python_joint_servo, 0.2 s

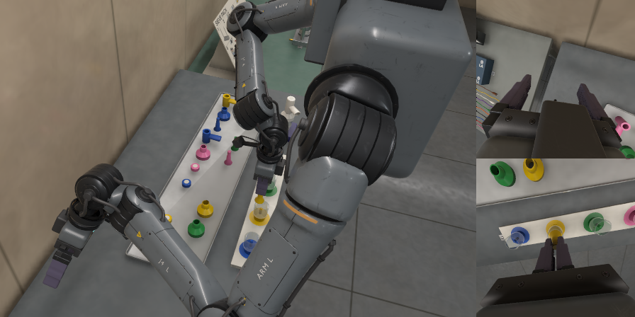R joints 59 27 -117 127 -72 -47 9, 166 -122 136, 1 1 -100, 0 -100 -1, 11. L joints 12 29 -34 106 32 -95 8, 502 298 221, 33 35 -88, 16 -94 -31, 94. Torso joints 650. Base. Camera 100 701 1010, 12 -72 -68, -96 -25 9
right.servo_j([1.031, 0.468, -2.046, 2.213, -1.264, -0.825, 0.161])
right.gripper.move(0.011)
left.servo_j([0.208, 0.514, -0.598, 1.850, 0.561, -1.659, 0.148])
left.gripper.move(0.094)
torso.move(0.650)
base.move(0.000, 0.000, 0.000)

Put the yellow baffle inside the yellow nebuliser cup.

right.servo_j([1.041, 0.428, -2.097, 2.198, -1.226, -0.832, 0.179])
right.gripper.move(0.000)
left.servo_j([0.206, 0.512, -0.597, 1.848, 0.562, -1.655, 0.148])
torso.move(0.651)
